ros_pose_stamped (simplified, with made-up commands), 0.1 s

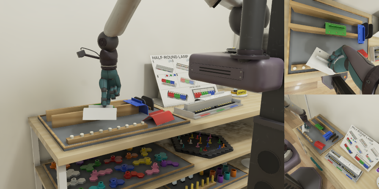R 423 318 115, -43 29 -86, 72 -47 -52, 0, tips 15 39 124, 24 53 126, 7 54 125, -10 42 56, -22 42 51. Base. Camera -451 721 369, 82 -53 -22, -55 -84 1
pose: {position: {x: 0.4229, y: 0.3178, z: 0.1154}, orientation: {x: -0.848, y: -0.457, z: 0.126, w: 0.236}}
gripper: {position: 0.0000}
thumb: {thumb_x: 0.0152, thumb_y: 0.0391, thumb_z: 0.1240}
index: {index_x: 0.0238, index_y: 0.0529, index_z: 0.1256}
middle: {middle_x: 0.0068, middle_y: 0.0543, middle_z: 0.1248}
ring: {ring_x: -0.0099, ring_y: 0.0424, ring_z: 0.0560}
little: {little_x: -0.0218, little_y: 0.0419, little_z: 0.0511}
base: {forward: 0.0000, left: 0.0000, turn_left: 0.000}

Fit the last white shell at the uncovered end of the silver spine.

pose: {position: {x: 0.3871, y: 0.2594, z: 0.1161}, orientation: {x: -0.917, y: -0.322, z: 0.073, w: 0.222}}
thumb: {thumb_x: 0.0169, thumb_y: 0.0515, thumb_z: 0.1197}
index: {index_x: 0.0221, index_y: 0.0458, index_z: 0.1229}
middle: {middle_x: 0.0058, middle_y: 0.0499, middle_z: 0.1226}
ring: {ring_x: -0.0100, ring_y: 0.0427, ring_z: 0.0560}
little: {little_x: -0.0213, little_y: 0.0415, little_z: 0.0515}
base: {forward: 0.0000, left: -0.0001, turn_left: 0.000}
